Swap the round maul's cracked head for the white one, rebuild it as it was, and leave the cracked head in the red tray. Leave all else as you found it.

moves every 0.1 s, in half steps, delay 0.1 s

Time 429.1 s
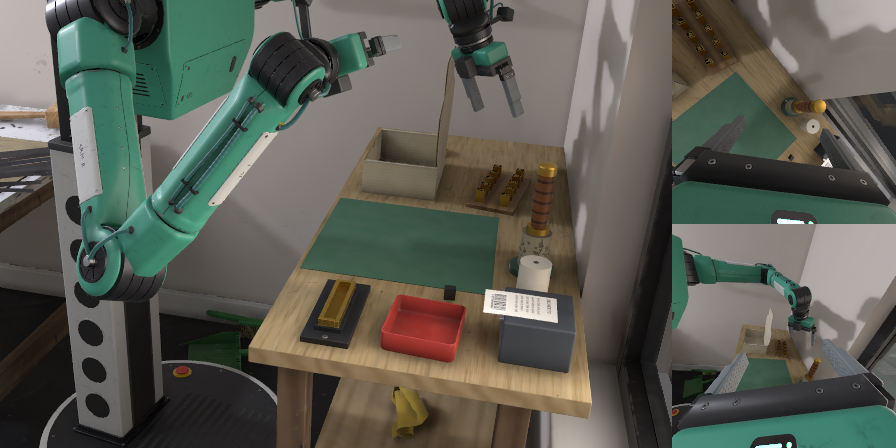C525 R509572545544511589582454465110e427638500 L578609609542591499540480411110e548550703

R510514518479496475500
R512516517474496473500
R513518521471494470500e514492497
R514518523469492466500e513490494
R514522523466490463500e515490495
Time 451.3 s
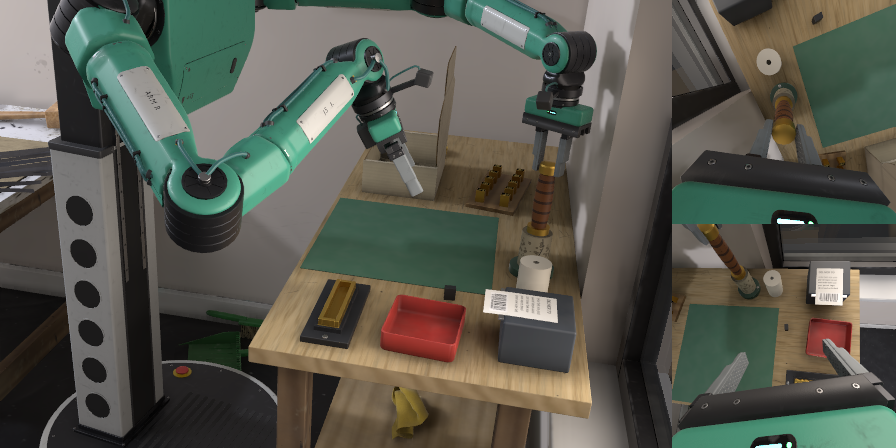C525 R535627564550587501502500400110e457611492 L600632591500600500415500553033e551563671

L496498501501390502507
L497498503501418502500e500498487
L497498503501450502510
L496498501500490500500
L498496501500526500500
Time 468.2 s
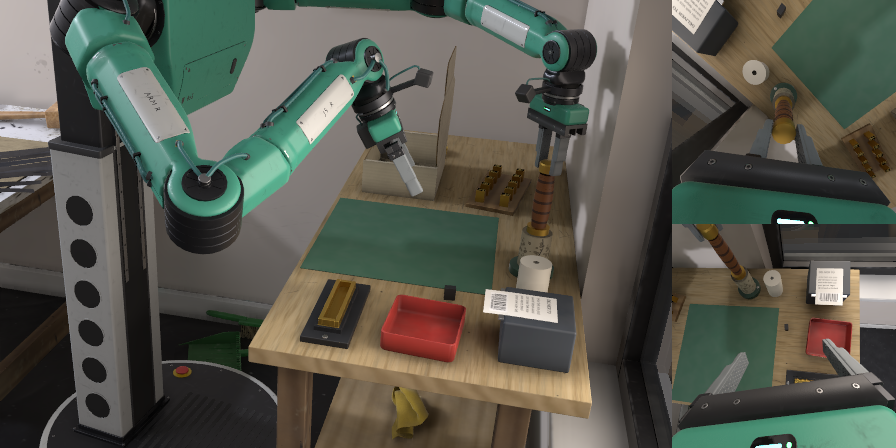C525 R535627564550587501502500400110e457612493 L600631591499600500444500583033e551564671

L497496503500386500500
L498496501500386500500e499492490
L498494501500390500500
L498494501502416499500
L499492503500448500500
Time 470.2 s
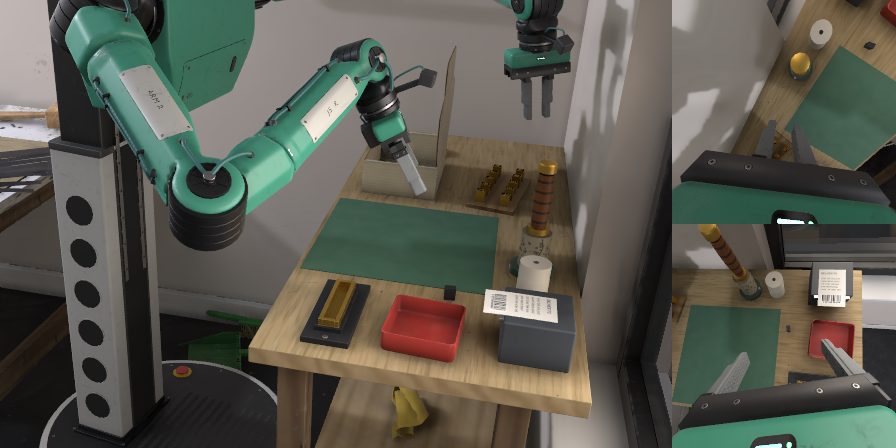C525 R537628566550587500501500400106e458611494 L598612616516599500402516490024e548548700

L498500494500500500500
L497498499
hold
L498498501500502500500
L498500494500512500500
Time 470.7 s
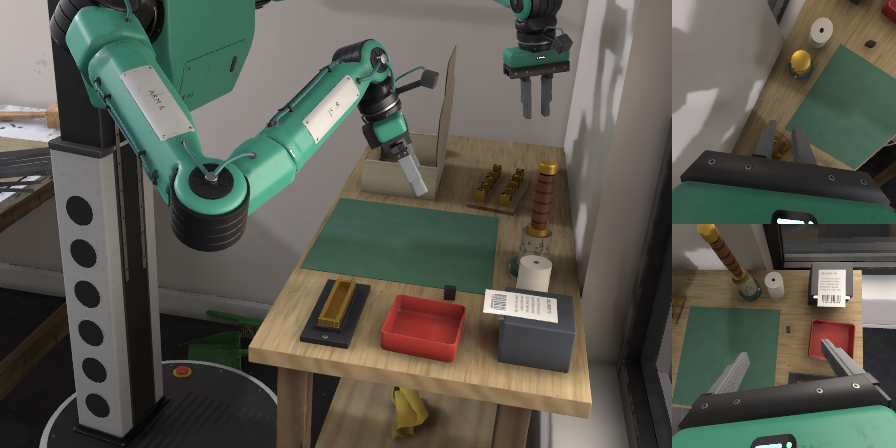C525 R537628566550587501501500400106e458611494 L598612616516599500402516490024e548549700

L498502488503524501504
L499502484503532501500
L499504484503536501500
L499504484503536503500
L499504484503536503504
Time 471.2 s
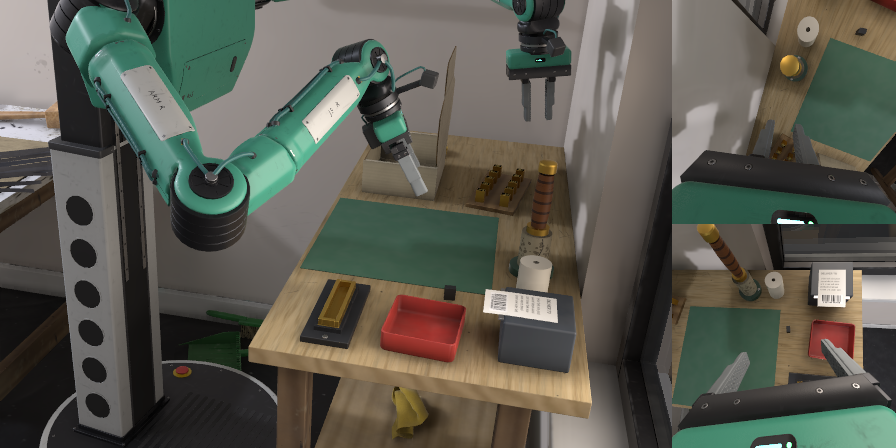C525 R537628566550587501501500400106e458611494 L598614612514599498402514515028e549551697

L499502484503538501500e504506480
L499502484503538501500e503502478
L499502484501538502500
L499502484501538502505
L501502483503538501500
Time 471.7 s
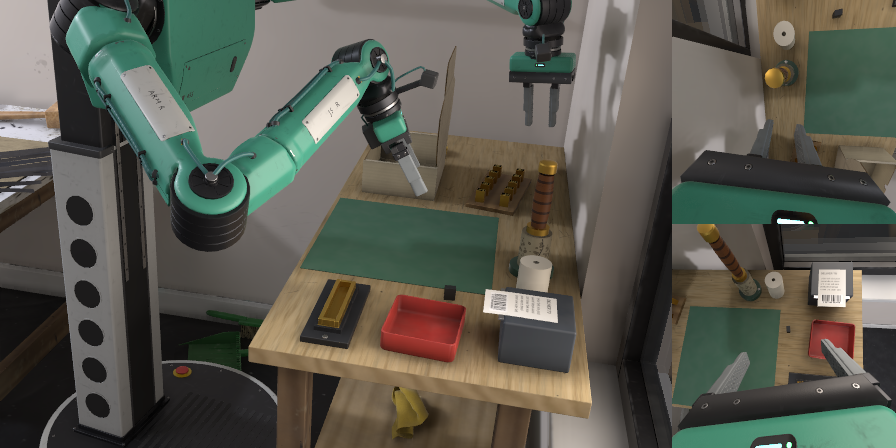C525 R537628566550587501501500400106e458611494 L598615608511599496413512548037e550552693

L501504483503536503500
L499504484503536503500
L499502484503536501504
L499502484503538501500
L499504485503538501500e502506474
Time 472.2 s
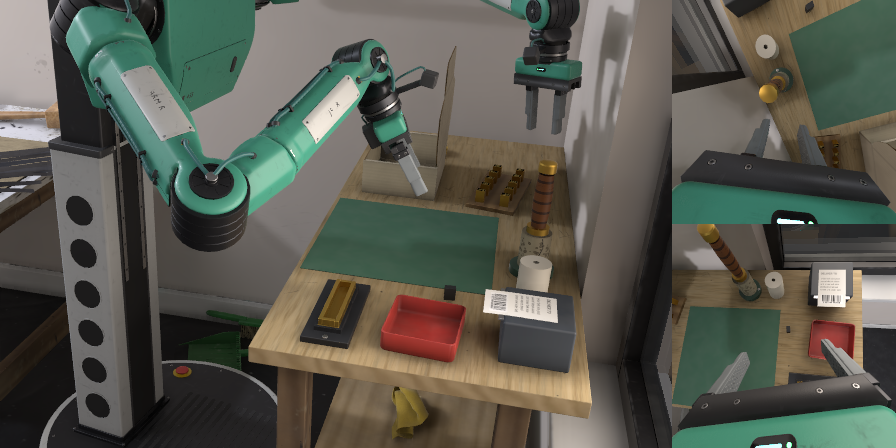C525 R537628566550587501501500400106e458611494 L599616603508600496434508575041e551555688

L499504484503536501500e501504472
L499502484503536501505e501506472
L499504484503538503500e499508473
L499504485503538503500
L499502485503538501500
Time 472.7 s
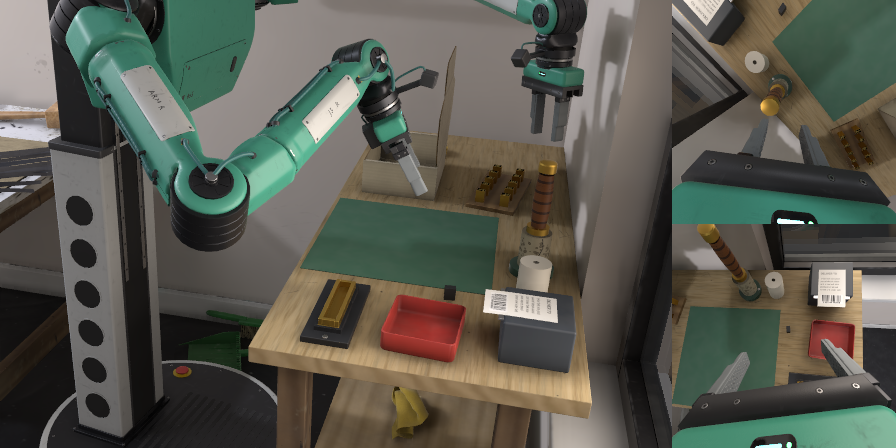C525 R537628566550587501501500400106e458611494 L599618599504600497464504593046e551555682

L499502485503536501504
L499502484503536501500
L499502484503538501500
L499502485503538501500
L499504485503536503504
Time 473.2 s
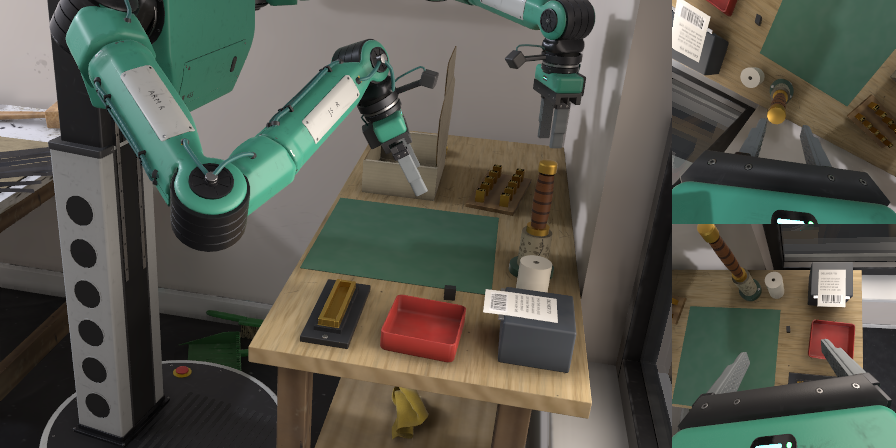C525 R537628566550587501501500400106e458611494 L600619594502600499497502600050e551558676

L500502487503530501500
L499502490501524502500
L497500497500514500500
hold
hold
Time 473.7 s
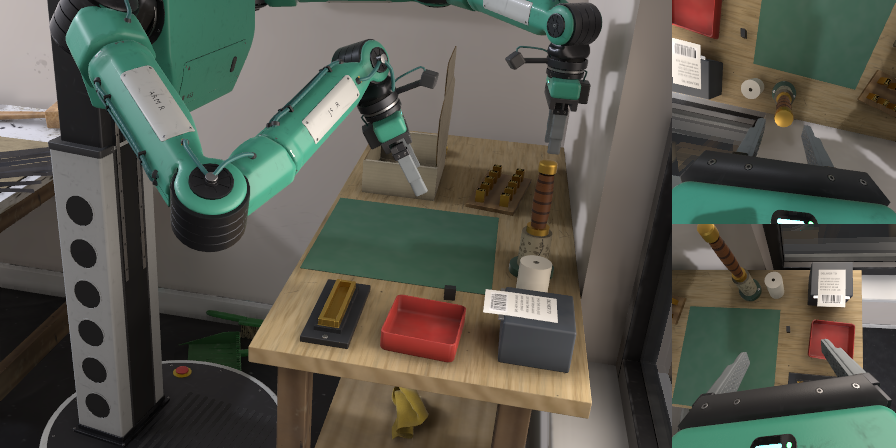C525 R537628566550587501501500400106e458611494 L600620592500600500519500598054e551559672

hold
hold
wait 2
L498510501e500504487
L498524501e500510487
L496536501
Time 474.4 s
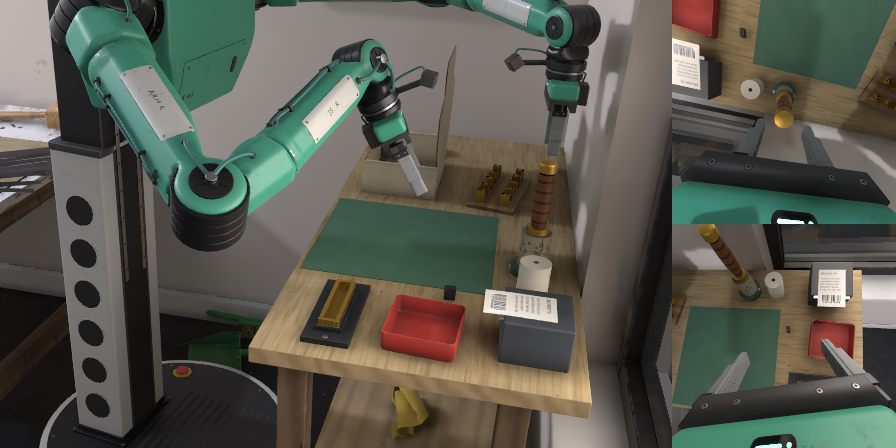C525 R537628566550587501501500400106e458611494 L600622592500600500519500598054e551559672

L496542501500500500500
L496538501
L498528501
L498514501
hold
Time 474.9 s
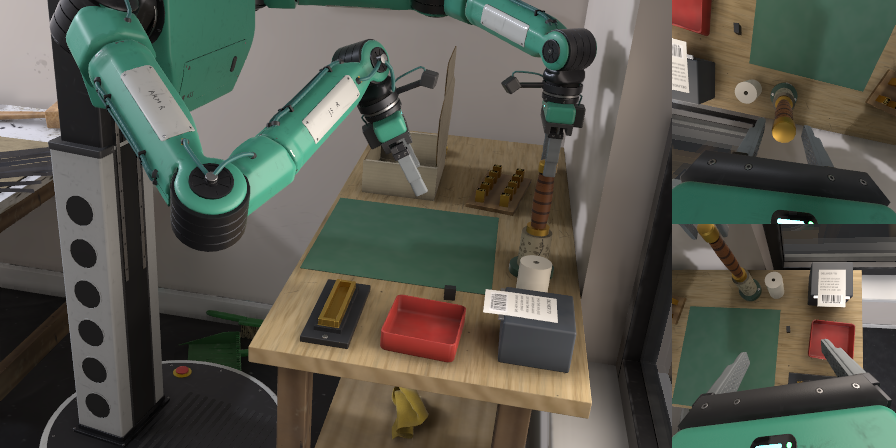C525 R537628566550587501501500400106e458611494 L600631592500600500519500598054e551564671

hold
L496498501500500500470
hold
hold
hold
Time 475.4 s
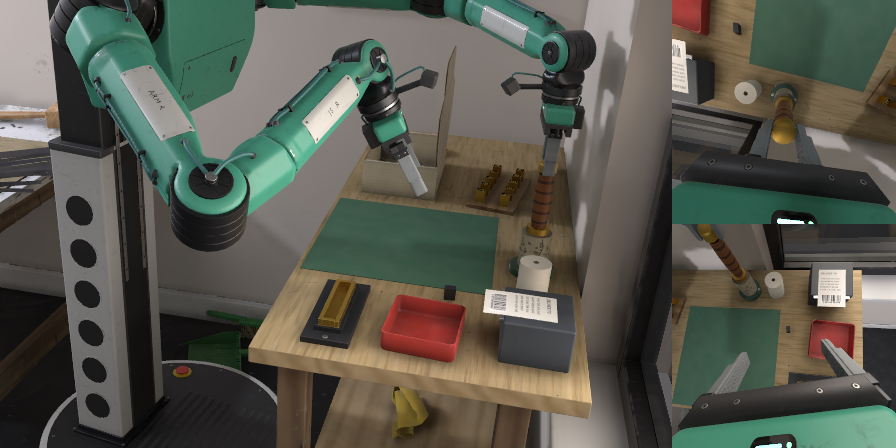C525 R537628566550587501501500400106e458611494 L600631592500600500519500598033e551564671

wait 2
L498498501500484500500
L498498501500464500500
L498498501500432500500e499498490
L498498501500400500500
L498498501500386500500
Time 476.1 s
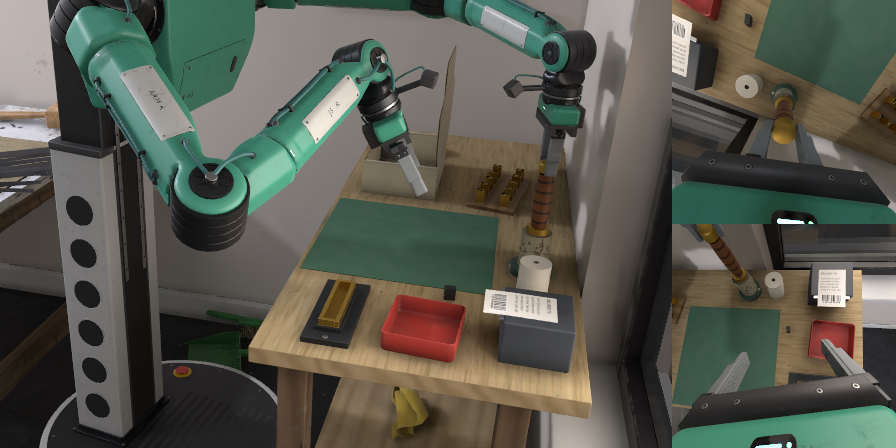C525 R537628566550587501501500400106e458611494 L600631591500600500484500599033e551564671

L496498501500384500500e499496492
L496496501502384499500
L498496501502382499500
L498494501500382500500e499496492
L497494503501388502500
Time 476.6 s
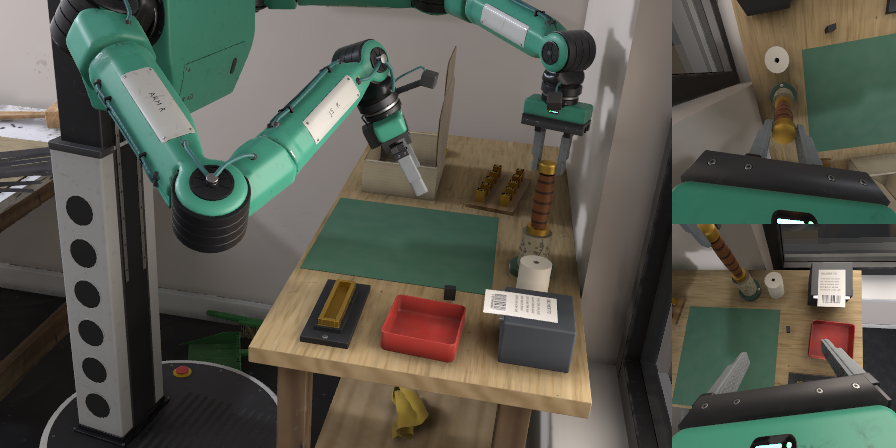C525 R537628566550587501501500400106e458612494 L600631591500600500407500536034e551562671

L496494501500414500500
L496494501500444500500
L496494501501472502500
hold
hold
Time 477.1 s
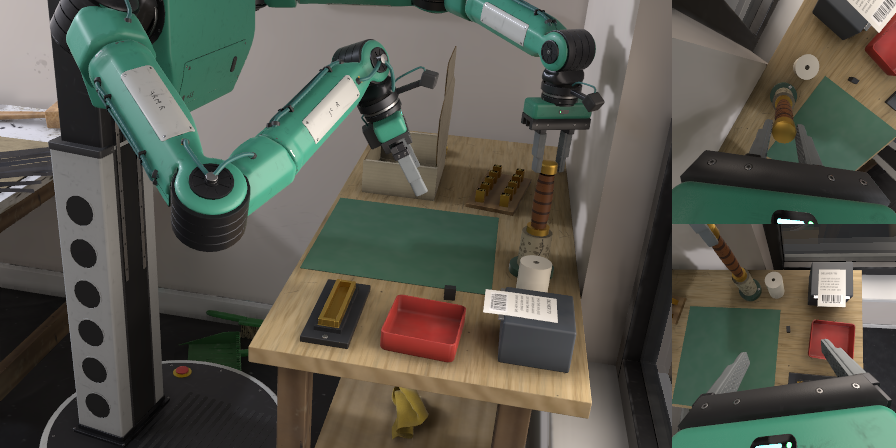C525 R537628566550587501501500400106e458611494 L600631591500600500402500481033e551562671

L498496501500498500510
L498498501500500500500
L498500501500514500500
L499502503500534500500e499502490
L499500503500568500500
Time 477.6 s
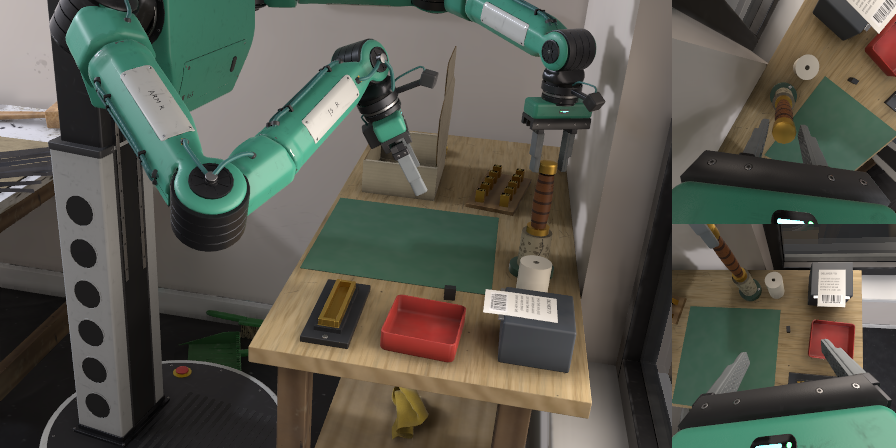C525 R537628566550587501501500400106e458611494 L600631591500600500401500488043e551562671

L499496503500598500500
L497498503500610500500e499508492
L499500503498614501500
L498498501498614501500
L498498501500614500500e497508492
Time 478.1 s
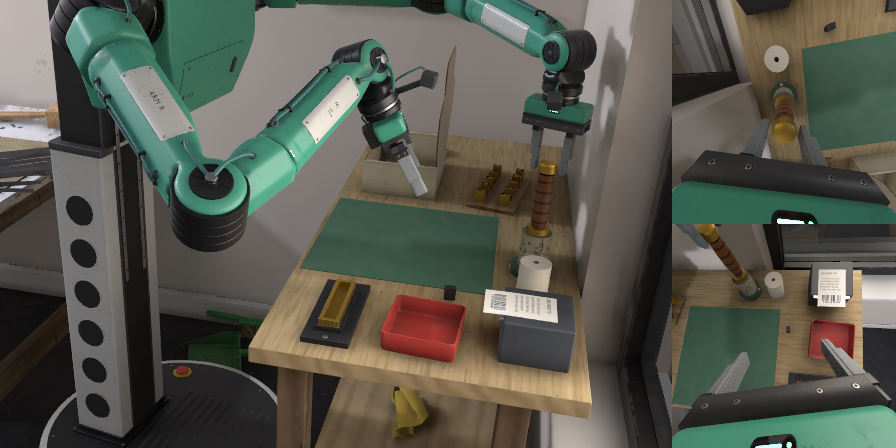C525 R537628566550587501501500400106e458611494 L600631592499600500430500572043e551563671

L496498501500614500500
L496498501500614500500
Re502500499 L496500501498614501500e500508494
L498498501498614501500
L499496503499616498500
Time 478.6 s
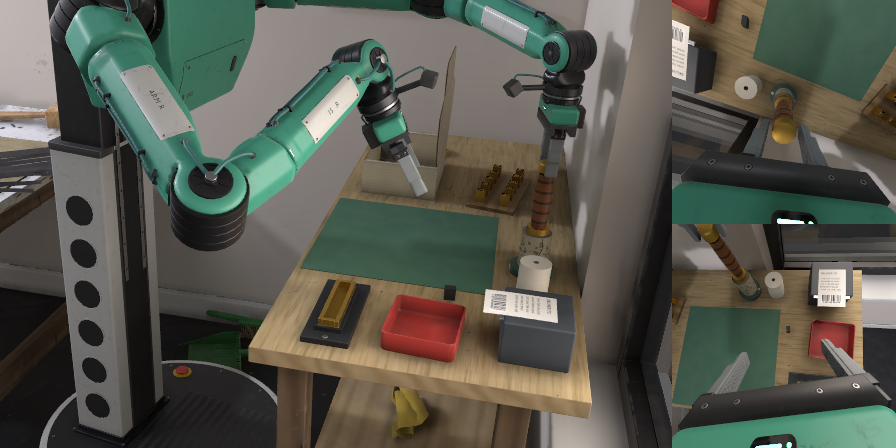C525 R537628566550587501501500400106e458611494 L600631592499600500526500596043e551564671

L498496501499614498500e500506494
L498498501500614500500
L498498501500614500500e499504492
L496500501498614501500
L499498503498614501500e500504494
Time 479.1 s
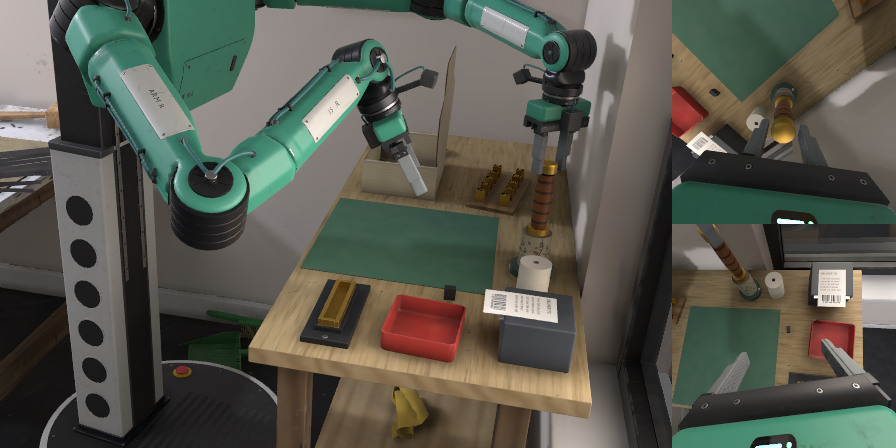C525 R537628566550587501501500400106e458611494 L600631591500600500597500525043e551565671

L499498503500614500500
L498496501499616498500
L496498499499614498500e499506496
L496498501500610500500
L499498503500582500500
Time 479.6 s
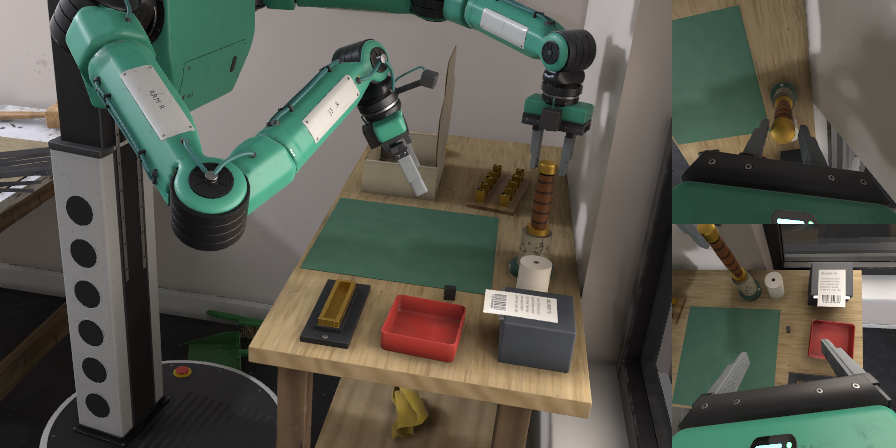C525 R537628566550587501501500400106e458611494 L600631591501600500570500429043e551566671

L499498503498552501500
L499498503500526500500
hold
hold
L498498501500498500481
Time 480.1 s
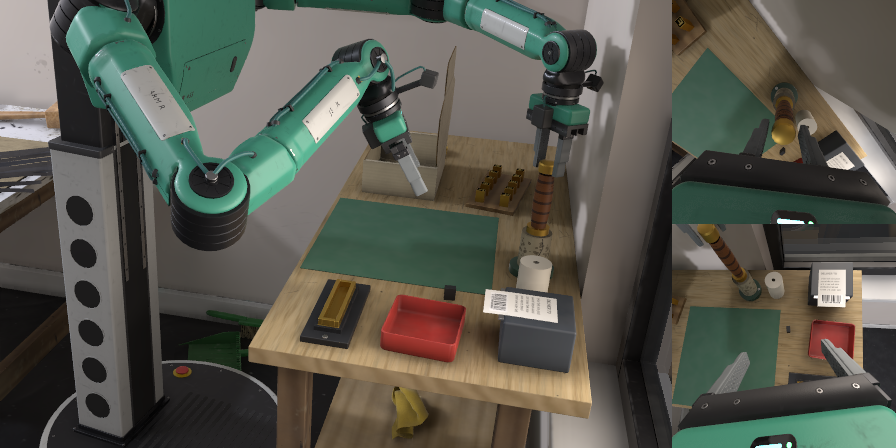C525 R537628566550587501501500400106e458611494 L600631592500600501542500409043e551567672

Le498494494
hold
hold
hold
hold
L498498501500484500500
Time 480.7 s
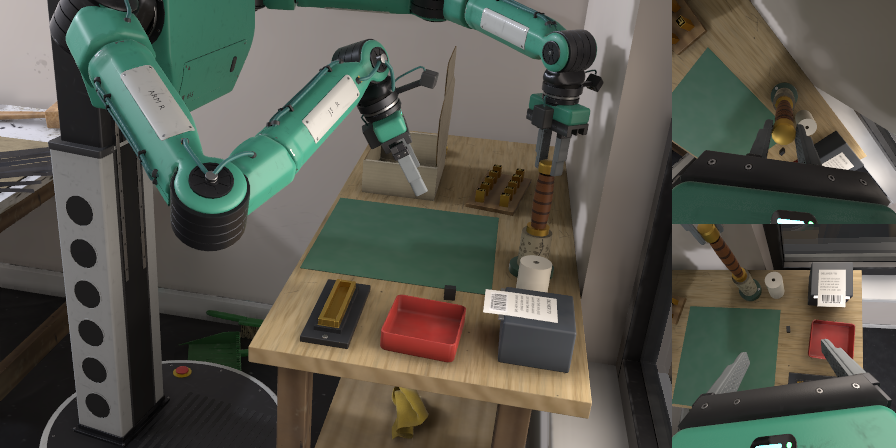C525 R537628566550587501501500400106e458611494 L600631592500600500543500410032e551566671

L498496501500464500500
L496496501500430500500e500496494
L496496499499400498500
L498496501500386500500
L498496501500384500500e501500489
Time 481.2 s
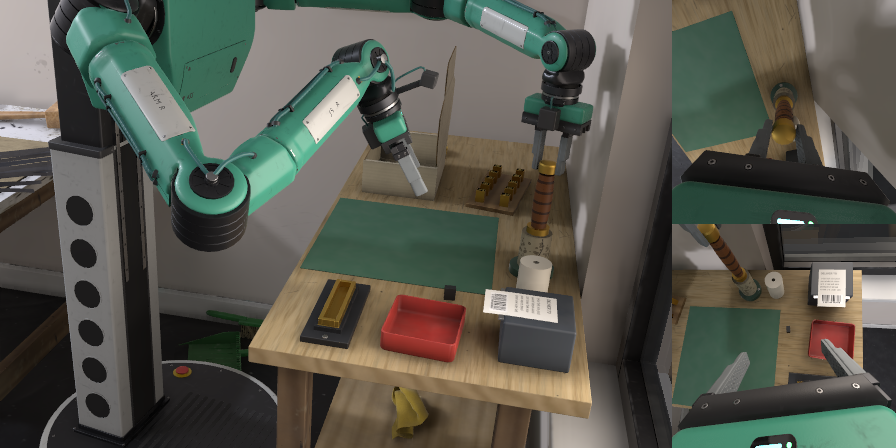C525 R537628566550587501501500400106e458611494 L600631592500600500589500455033e551566672

L498496501500384500500
L498496501502384499500
L498496501500380500500e501498489
L498494501500382500500
L499494503500384500500
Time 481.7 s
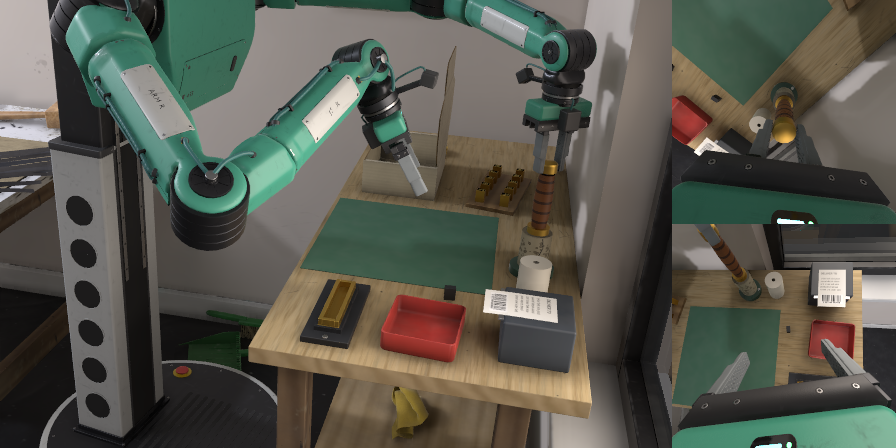C525 R537628566550587501501500400106e458611494 L600631591500600500584500554033e551565671

Re502500499 L497494503502382499500e499498490
L497494503500382500500
R498498501 L498496501500384500500e499496490
Re501506504 L498496501501384502500
L498496501500382500500
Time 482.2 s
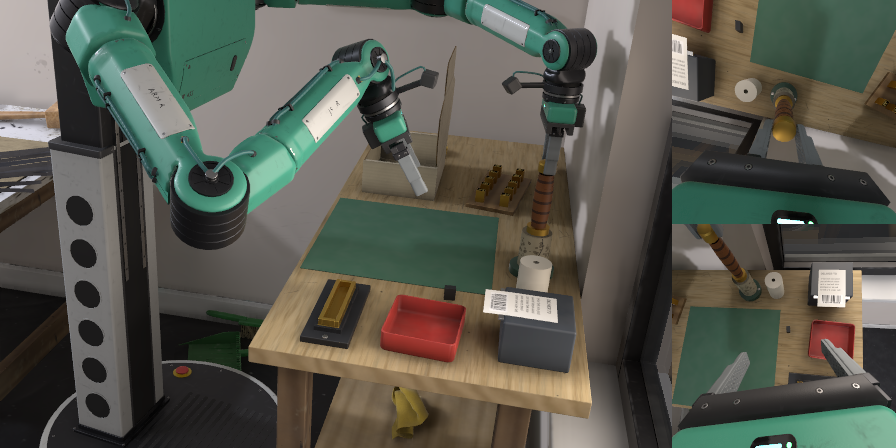C525 R537628566550587501501500400106e458611494 L600630592500600500495500600033e551563671

L496496501502382499500e499496490
L496496501502382499500
L496496501500382500500
L498496501500382500500e499500492
L498496501500384500500
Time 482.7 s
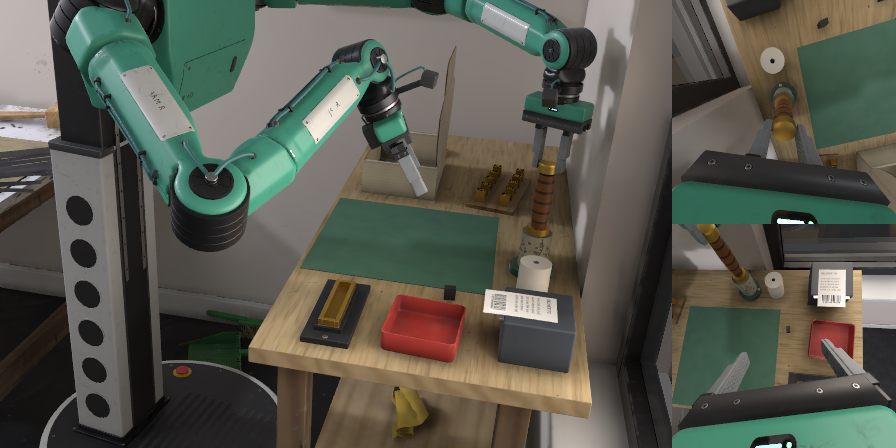C525 R537628566550587501501500400106e458611494 L600630592500600500411500545033e551562671

L498496501502390499500e498494488
L498498501500414500500
L498498501500444500500
L499498503500472500500
hold
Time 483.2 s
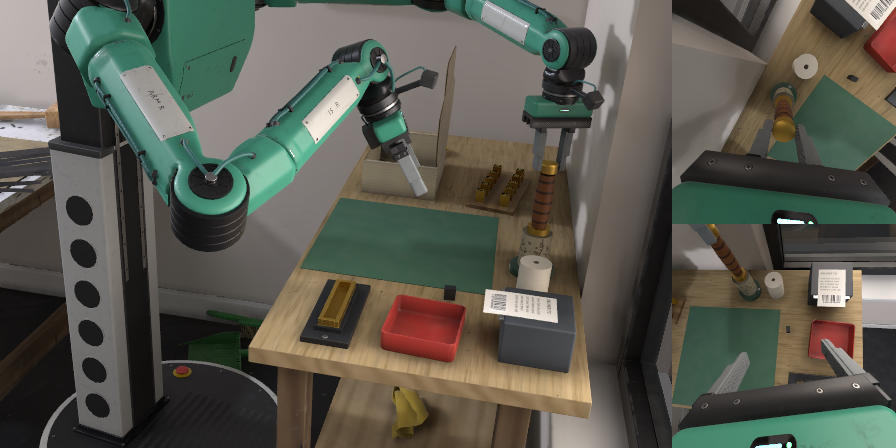C525 R537628566550587501501500400106e458611494 L600630591500600500402500482033e551561671

hold
L498498501500514500500
L498498501500532500500
L498498501500550500500
L496498501500560500500e499500490
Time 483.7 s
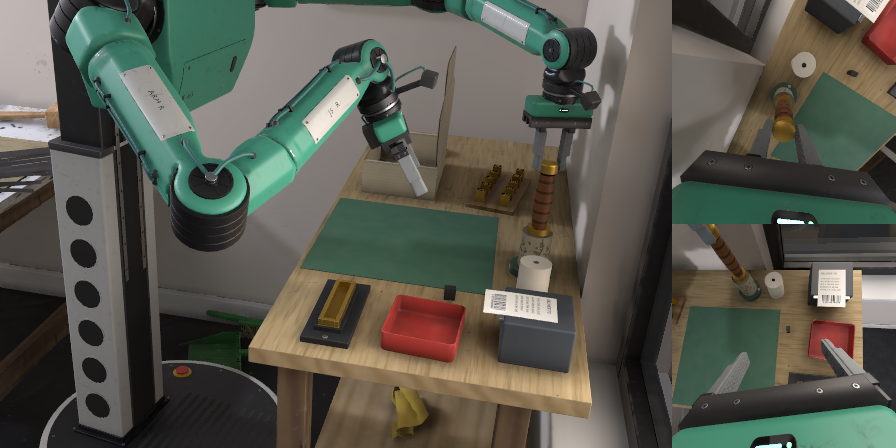C525 R537628566550587501501500400106e458611494 L600630591500600500400500502033e551562671

L496498501500568500500
L496498501500574500500
L499498503500572500500
L499498503498568501500
L499498503500554500500
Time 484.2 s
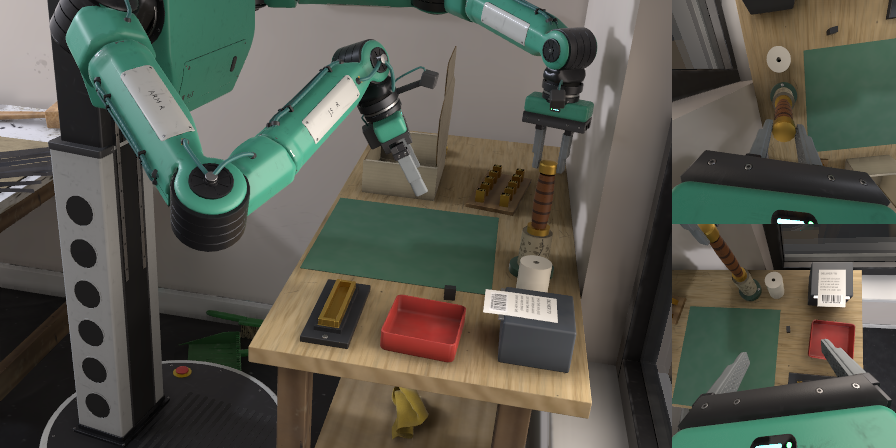C525 R537628566550587501501500400106e458611494 L600630592500600500417500556033e551562671

L498498501500542500500e498500488
L496498501500524500500
hold
L498498501
hold
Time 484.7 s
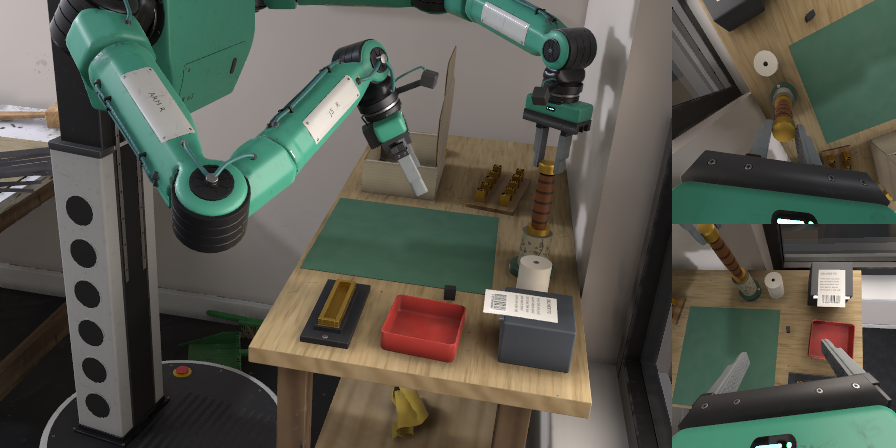C525 R537628566550587501501500400106e459612494 L600630592500600500434500575033e551562671

L498498501500502500500
L498498501500516500500
L498498501500532500500
L496498501500556500500
L497498503498576501500
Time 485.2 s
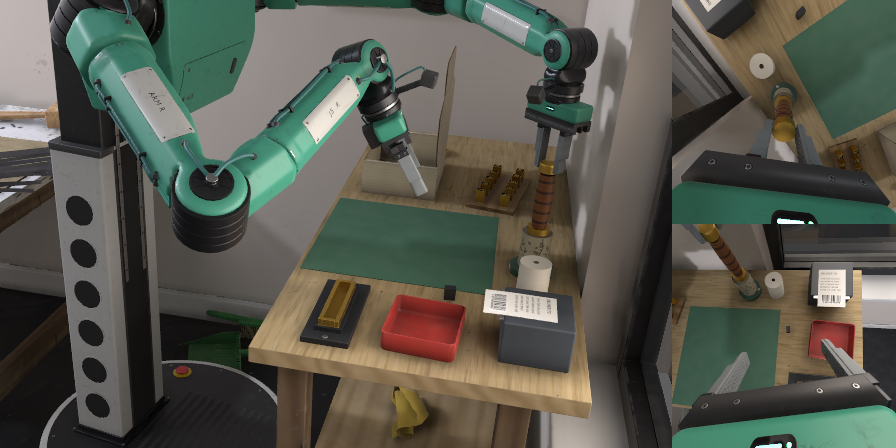C525 R537628566550587501501500400106e459612494 L600630591500600500453499588033e551563671

L499498503498586501500e500508494
L498498501498588501500
L496500501499590498500
Re502502499 L496500501499588498500e499504492
L498498501498588501500
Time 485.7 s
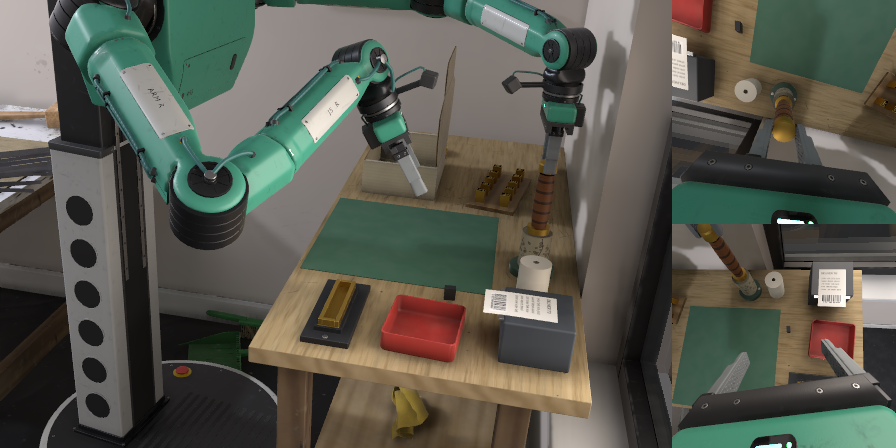C525 R537628566550587501501500400106e458611494 L600630592500600500531499595033e551564671

L498498501498584501507
L498498501498568501500
L498498501500550500510
L498498501500540500500e499502492
L496498501500542500500
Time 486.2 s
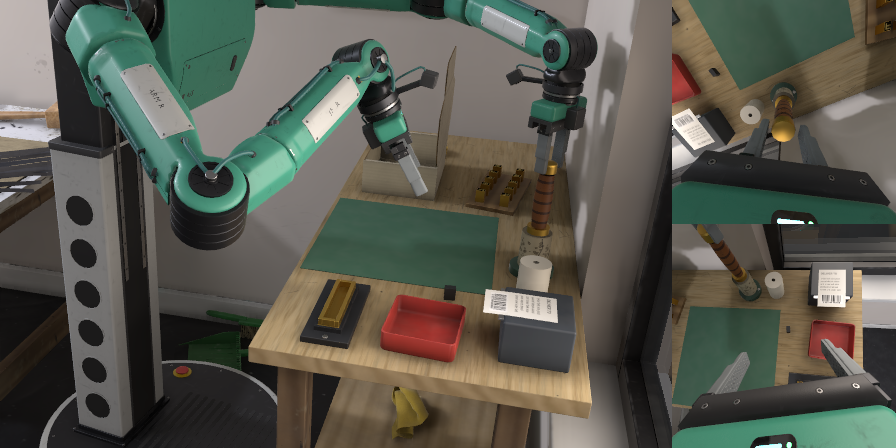C525 R537628566550587501501500400106e458611494 L600630592500600501578500562043e551565671

L498498501498564501500
L498500501498590501500e500506494
L499498503500604500500
L496496501499608498500
Re503500501 L496498501497606499500e500504494
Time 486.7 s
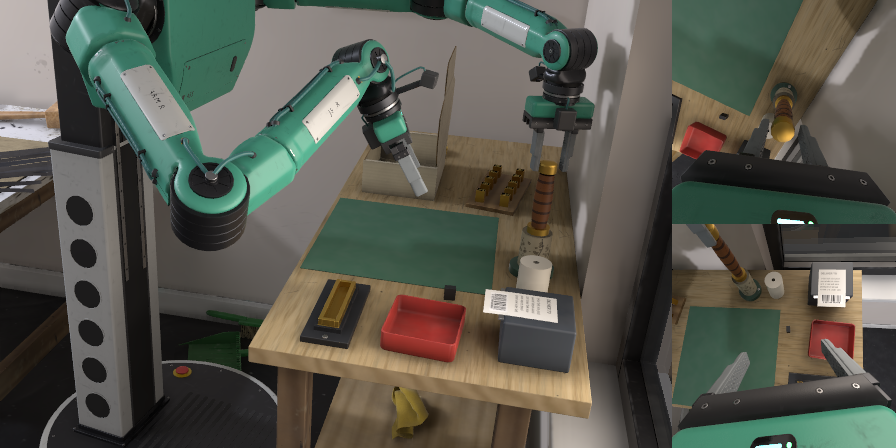C525 R537628566550587501501500400106e458611494 L600630591500600500599500488043e551566671

L497498503500606500500
L499496503500606500500
L498498501500604500500e499504492
L498502501500580500500
L498504501500550500500
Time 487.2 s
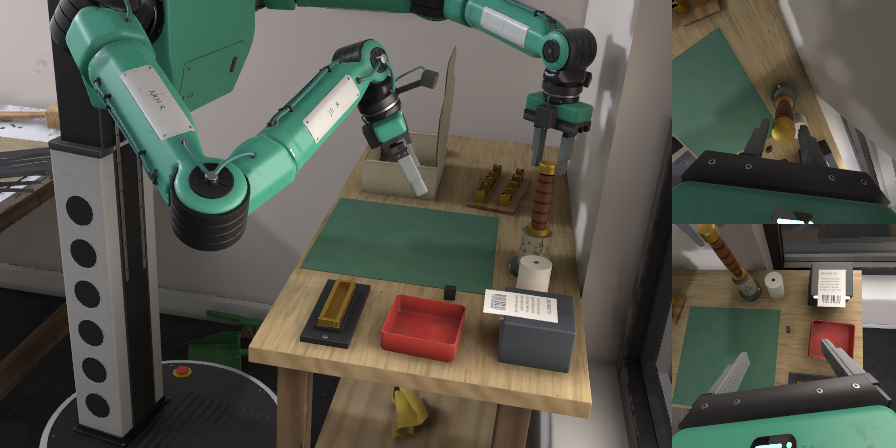C525 R537628566550587501501500400106e458611494 L600630592500600501552500415043e551566671

L498504501498524501500
hold
hold
L496496501499500498481
hold
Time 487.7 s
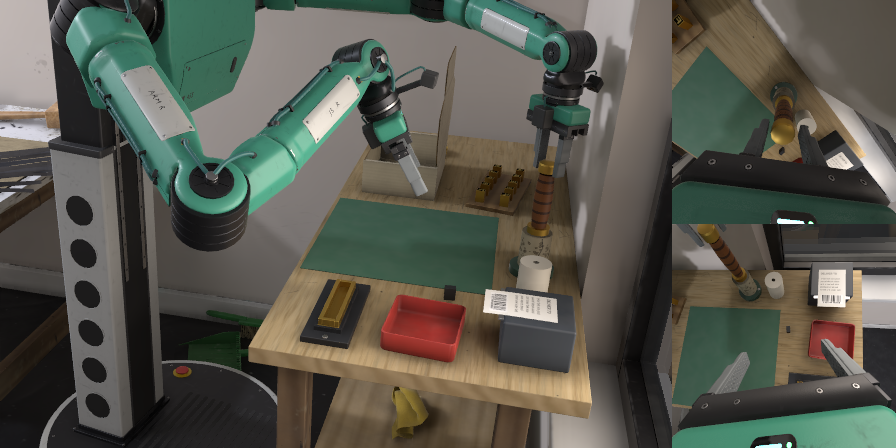C525 R537628566550587501501500400106e458611494 L600631591500600500542500409033e551566672

hold
hold
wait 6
L498494501500484500500
L498494501502464499500
L498494501502432499500e499496485
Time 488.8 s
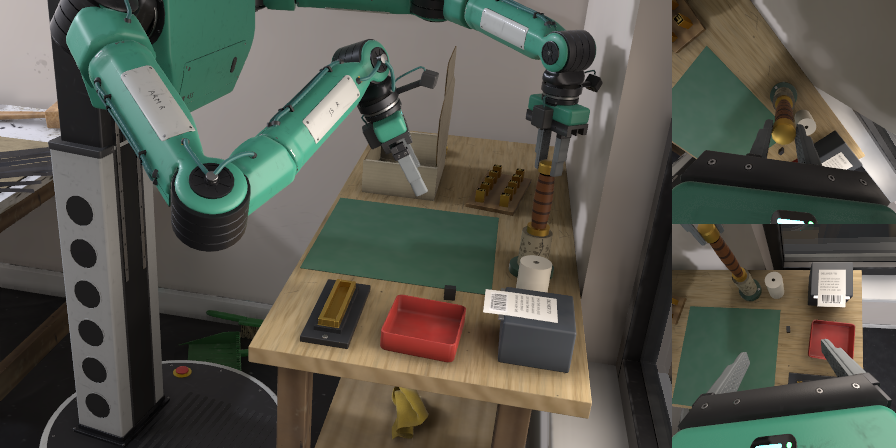C525 R537628566550587501501500400106e458611494 L600631591500600500549500413032e551567672

L496494501500402500500
L496492501500388500500
L496492501500386500500e501498489
L498492501500386500500e500494487
L496490501500386500500e500498487
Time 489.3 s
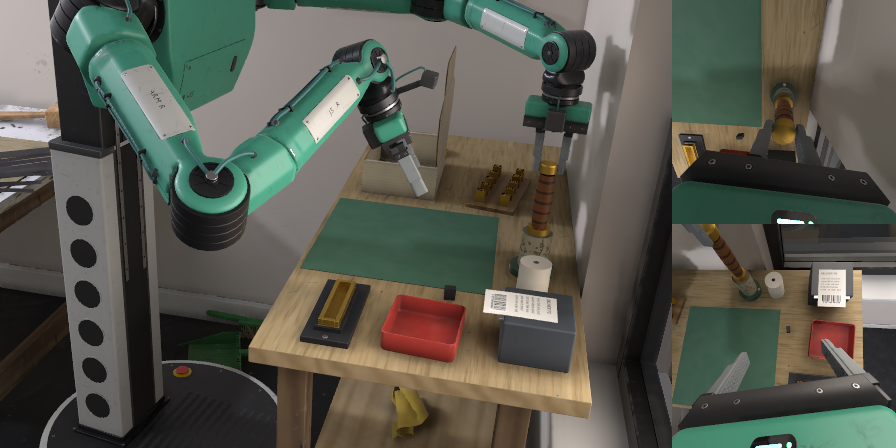C525 R537628566550587501501500400106e458611494 L600631592500600500599500486032e551565672

L496490501500386500500e500496487
L496490501500386500500e500494487
L496490501500386500500e500496487
L496490501500386500500e501500489
Re499502503 L496492501500384500500e499500490
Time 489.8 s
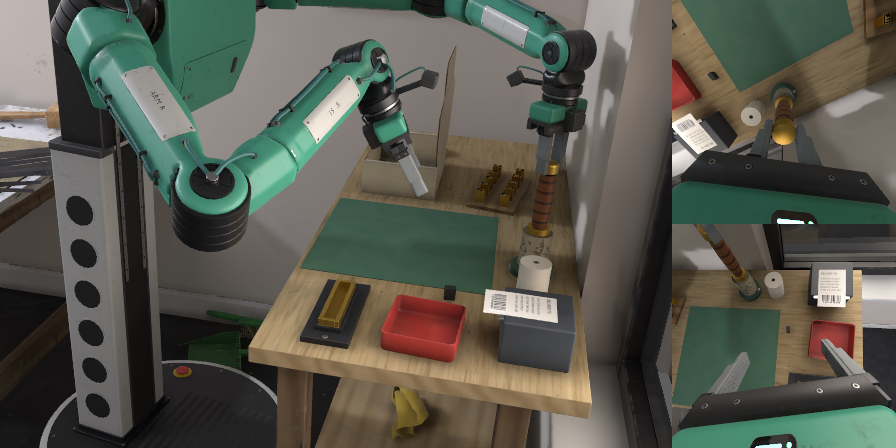C525 R537628566550587501501500400106e458611494 L600631591500600501562499578032e551564671

L496492501500384500500e499498490
L496492501500386500500e499502492
L498494501500386500500e499500490
L499502503501384502500
L498500501500386500500
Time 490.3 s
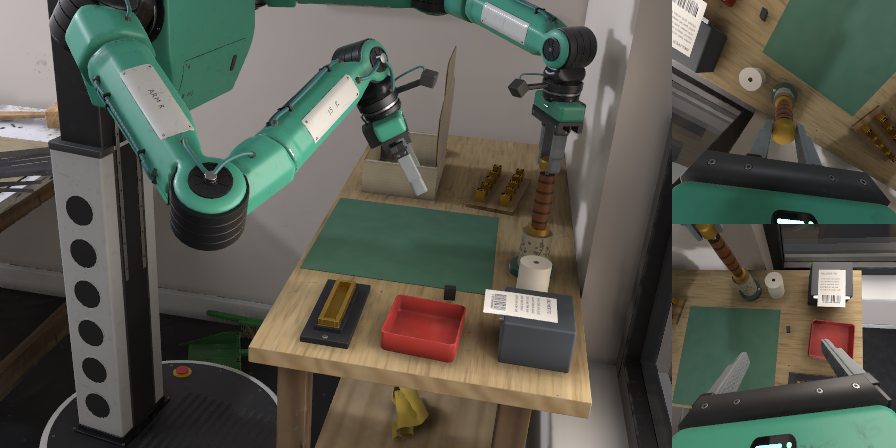C525 R537628566550587501501500400106e459612494 L600630591500600500463500593032e551563671

L498496501500386500500e499494492
L496498501502386499500
L496496501502386499500
L498498501500392500500
L499498503500416500500e499494492
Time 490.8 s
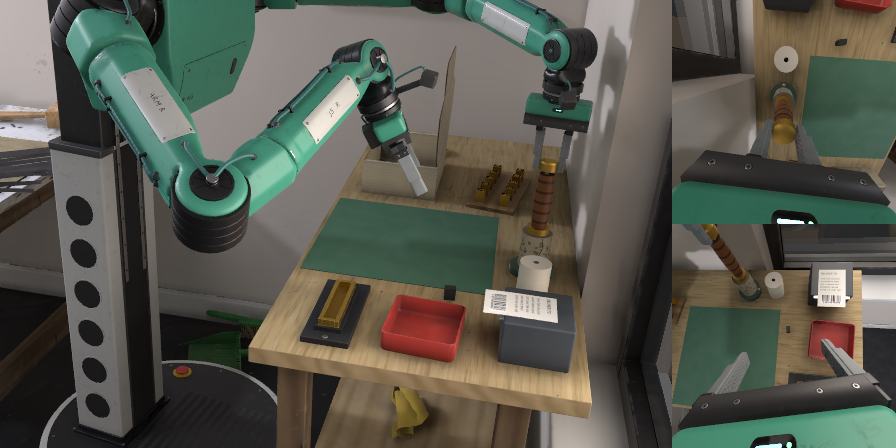C525 R537628566550587501501500400106e459612494 L600630591500600500401500515032e551562671

L499496503500446500500
L498494501499474498500
hold
hold
R498498501500500500460 L499480503
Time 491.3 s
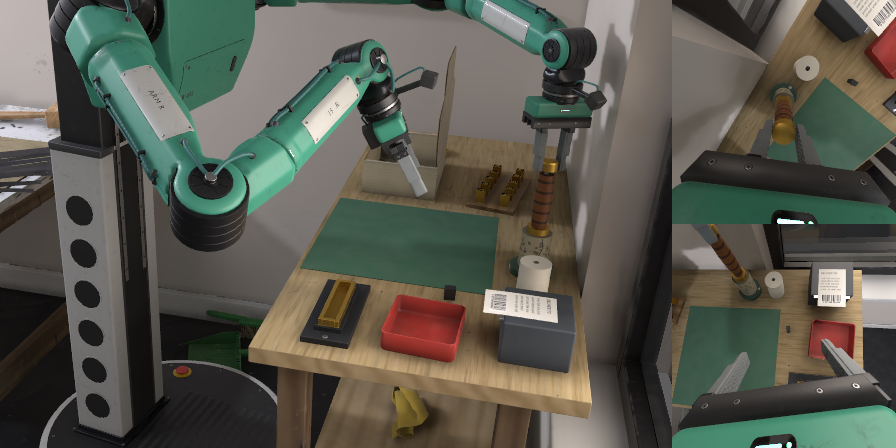C525 R537628566550587501501500400106e458611494 L600630591500600499402500481032e551561671

R498498501500500500460 L496460508
R498496501500500500460 L494444527501502496500
R497496503500500500481 L492440551501506491500
R497498503 L491442579501510485500
R499500504 L489452597502512482500
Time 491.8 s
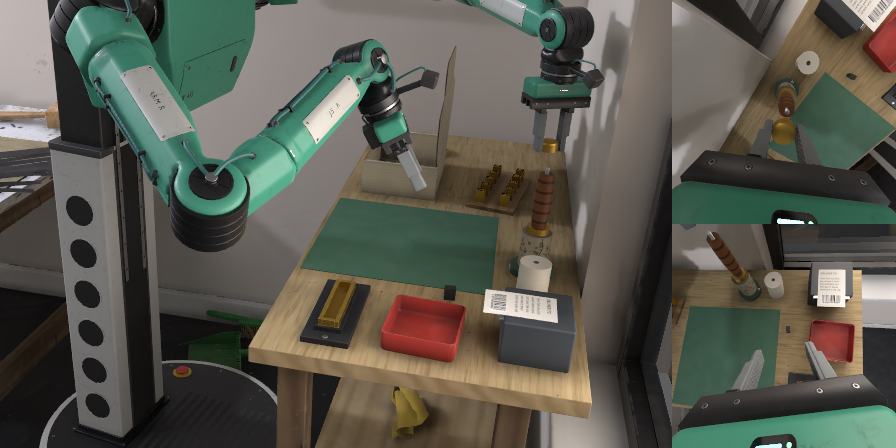C525 R537628566550587501501500400062e458611494 L599619598505600500401505484032e551553684

R512502511500502500500 L489460605502512480500e485466611
R527504518500504500500 L489460605502512480500e478468609
R550510529499506503500 L489458605502512480500e473476606
R567514541499506504500 L489460605502510482500e468484604
R576518550499508504500 L489460605502510482500e461486602
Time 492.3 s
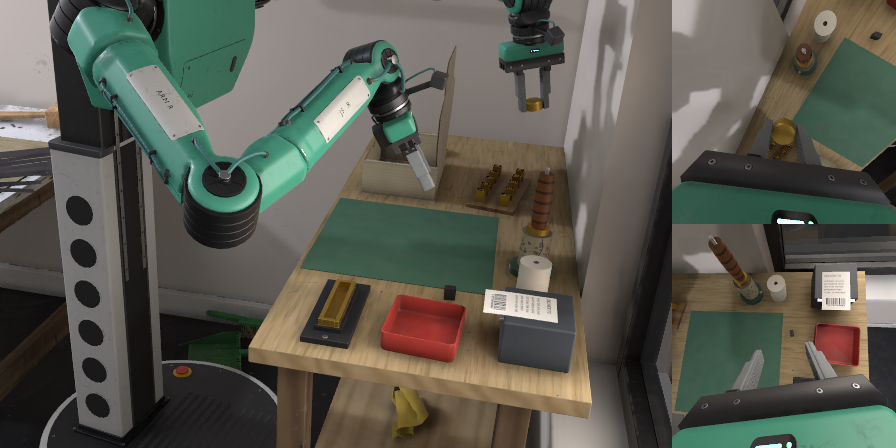C525 R545630571548588499498500400062e467612502 L597608626524597500403524495032e544545714

R581516553501508502500 L488458601502512480500
R581518553501508502500 L487458597502512480500
R581518551501510502500 L488462589502510482500
R583516550501510502500 L490470569502508487500
R583516550501508504500 L494480544501506491500
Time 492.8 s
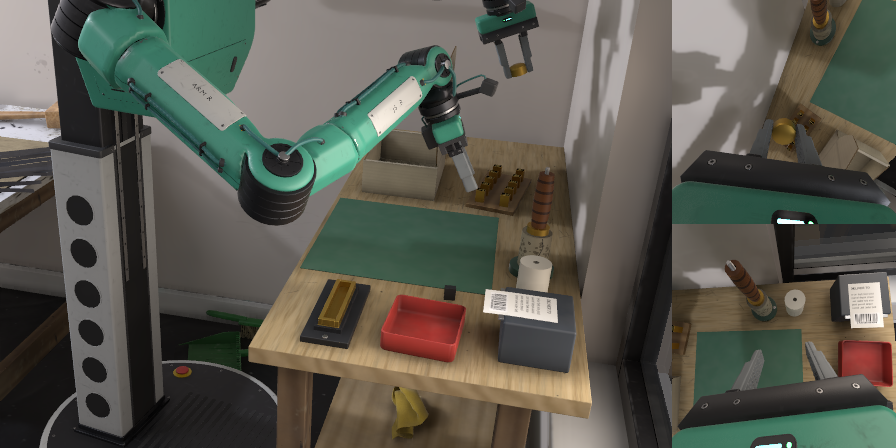C525 R567635585545589495490500401062e484610522 L595599652540592498408540504032e531546739

R579518547501508504500 L496488520
R569516542501508502500
R551510531500506500500
R535504522500504500500
R516502509
